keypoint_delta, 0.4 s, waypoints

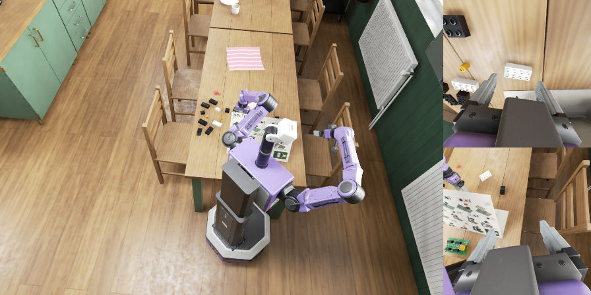R 654 1339 1001, -14 76 63, 98 0 21, 94. L 195 1623 1311, -8 98 -18, 92 0 -40, 83. Base. Camera 2431, 3 84 55, 100 -4 0

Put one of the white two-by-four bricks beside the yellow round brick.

R500500500 L501516501497501502505501496
